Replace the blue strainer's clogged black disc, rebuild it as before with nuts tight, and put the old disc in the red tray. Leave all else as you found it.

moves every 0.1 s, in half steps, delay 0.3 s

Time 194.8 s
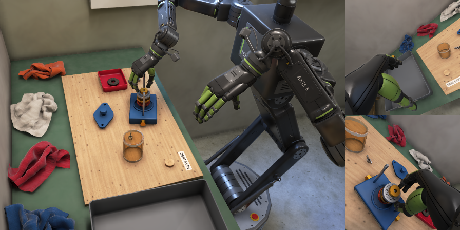C542 R487698509500600499411499454032t515523624i524571625m506570625r490540566l478539560e511639598 L543638413500600500594500533096t515512623i521394624m504394625r487393622l472396602e618633383

R522496499t507509500
R511496521
R500498528t501502500
R497498520t499499500
hold
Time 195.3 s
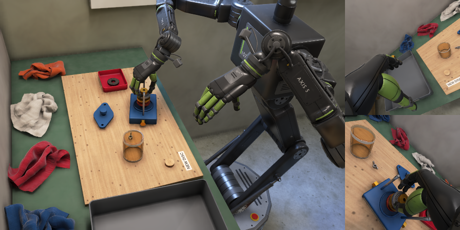C542 R491698503499600500411499454031t516524625i524570626m506570625r490540566l478539560e508640591 L543639412500600501594500534096t515512623i521394624m504394625r487393622l472396602e618633384

hold
hold
hold
R503498503499500504500t500505500i500494500m500495500
R505498504497500508500
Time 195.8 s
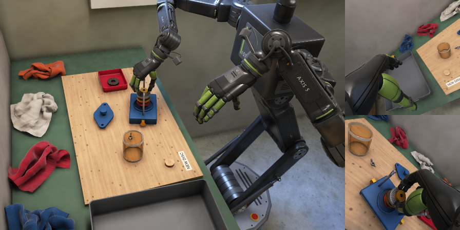C542 R490698505500600499411499454032t515523625i524570626m506570625r490540566l478539560e509640593 L543639413500600500594500534096t515512623i521394624m504394625r487393622l472396602e618633384

Rt500505500i500494500m500494500
Rt500501499i500499499m500498499
Rt500511497i499494498m500494497r500500499l500501499
R501498503500504500500t502521493i498489496m499489495r500500497l501500497
R501496503499516502500t503528490i498485495m499485494l501501497
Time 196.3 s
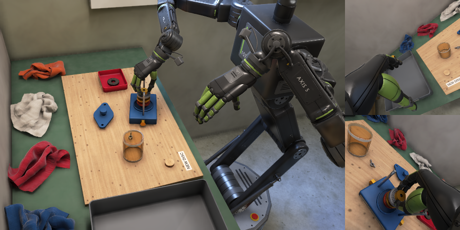C542 R490698505496600498411496454025t515527625i524565626m506567626r490540566l478539560e509641594 L543639413500600501594500534096t515512623i521394624m504394625r487393622l472396602e618633384

R501496503499532502500r500500497
R502496501500552500500r500500497l501500498e484502451
R500496500500566500500l500500498
R500496500500564500500r500500497l500500498
R501496503499554502500e490502441
R501496503501530503500r500501497l500501498
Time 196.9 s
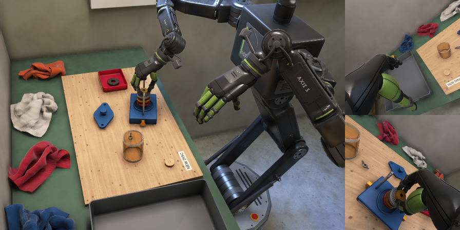C542 R490698505496600499403496476021t515529624i524564625m506566625r490540562l479540556e507642587 L543639413500600500594500534096t515512623i521394624m504394625r487393622l472396602e618633384

R501496503502510501500
hold
Rt505526490r500501498l500501498
R501496503500504500500
R501496503500520500500
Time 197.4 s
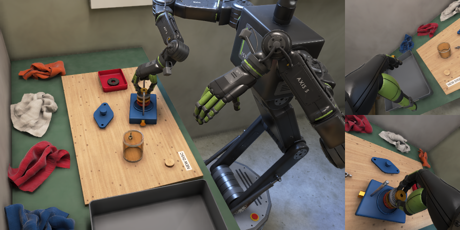C542 R490698505496600501401495515021t514529624i524563625m506566625r490541558l479541553e505642576 L543639412500600501594500534096t515512623i521394624m504394625r487393622l472396602e617634384

R501496503500536500500r499502499e497496463
R501496503500544500500e497478456 Le500498500
R501496503499542502500e497472456
R501496503499528502500
Rt507526491
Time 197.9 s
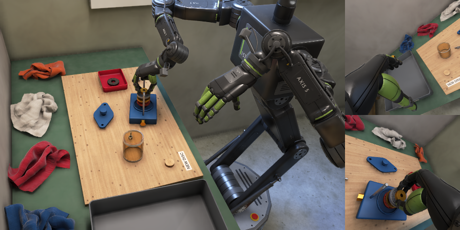C542 R490699505496600502404496529021t514529624i524564625m506566625r490542556l478542551e505642572 L543639413500600501594500534096t515512623i521394624m504394625r487393622l472396602e617634384

hold
hold
hold
hold
hold
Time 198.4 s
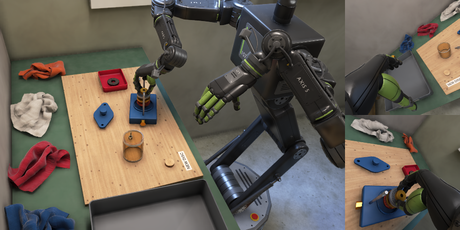C542 R490699505496600502412496548021t514529624i524563625m506566625r490543556l478542551e504639566 L543639413500600501594500534096t515512623i521394624m504394625r487393622l472396602e617633384

R501494504
hold
Rt507527490
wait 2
R501494503500520500500e501478479
R501494503500540500500e502466460
R499494502502546501500e504466455
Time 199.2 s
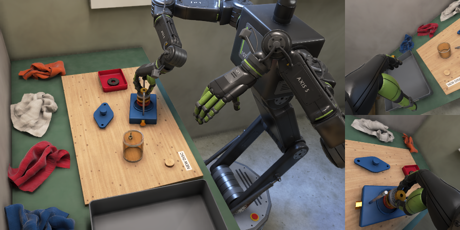C542 R490698505496600502412496547021t515529624i524563625m506566625r490543556l478542551e504639566 L543639412500600501594500534096t515512623i521394624m504394625r487393622l472396602e618633384

R499494502500542500500e505464462
R501494503499528502500
Rt509527490
hold
hold
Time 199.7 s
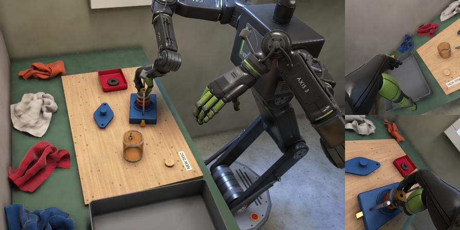C542 R490698505497600503432496573021t513529624i525563625m506566626r490543556l478542551e505632558 L543639412500600501594500534096t515512623i521394624m504394625r487393622l472396602e618634384

Rt507521493i497490497m500489495e501490496
R501494504500498500500t502507498i499497499m500496498e503482492
R501494504500484500500t500499500i500501500m500501500e503472503
R502496505500466500500t500497500i501503500m500503500
R502496505500444500500t500496500i500505500m500505500
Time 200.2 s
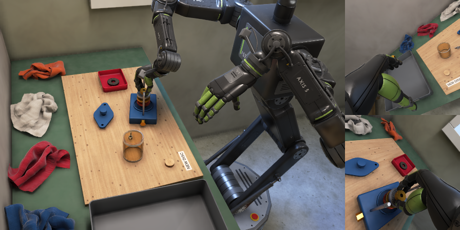C542 R490698505497600503433496574022t514528624i524564625m506566626r490543556l478542551e505631557 L543639413500600501594500534096t515512623i521394624m504394625r487393622l472396602e617634384

R503498503500428500500i500504500e500480551
R503500503499422497500m500502500e501490566
R503500503499422497500i500501500r500499502l500499502
R503500503500428500500t501500500r500498506l500499503
R503498503499442502500i499501500r500499505l501497504
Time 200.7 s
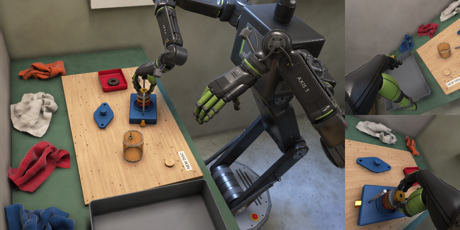C542 R490698505496600501404496528032t513523624i525569625m506571626r490543556l478542551e506624568 L543639413500600501594500534096t515512623i521394624m504394625r487393622l472396602e617633384

R503496503498468499500r500499503l501499505
R501498503498490499500r500500502
Rr500500502l500500503
R501500503500500500500r500500502
R501498503r500500502l500500502
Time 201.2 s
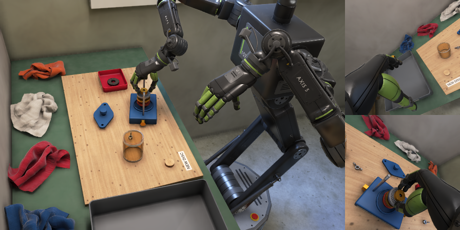C542 R490698505496600499401496486032t514523624i524570625m506571626r490541561l478539557e507624580 L543639413500600500594500534096t515512623i521394624m504394625r487393622l472396602e618634384

R501496503t501493500i500507500m500506499r500500502
R501488503t501482500i500519500m500518499r500500502l501500501
R501476503t500476500i500524500m500523500
R502460501t500482500r500499501e506474500
R501448496
R501444475500494500500
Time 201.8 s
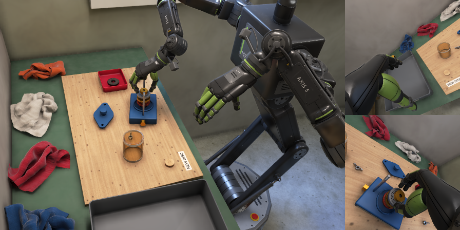C542 R490696505496600499401496486055t515512624i524582626m506583625r490541565l478539560e507623581 L543639413500600501594500534096t515512623i521394624m504394625r487393622l472396602e618634384

R497448454500488500500
R495454438500482500500
R495460432501480498500
R496472441501484498500e501484458
R496484452500488500500
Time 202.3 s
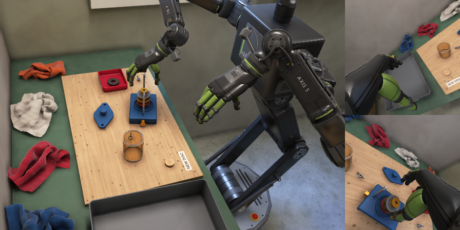C542 R490684499496600499402496482082t515498624i524595625m506595625r490540566l479539560e508617578 L543639413500600500594500534096t515512623i521394624m504394625r487393622l472396602e618634384

R499496457499492502500
R497504454498492499500
R495514443498486499500
R494524428500478500500
R495530415500476500500e499528432
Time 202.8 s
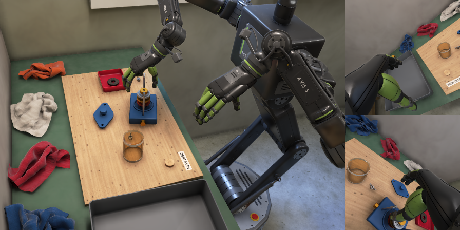C542 R488679482496600499406496467082t515498624i524595625m506595625r490540566l479539560e508615565 L543639413500600501594500534096t515512623i521394624m504394625r487393622l472396602e617634384

R494530411498476499500e504526429
R495530413498476499500
R496530418498476499500
R495532432497480501500
R497534450499488502500
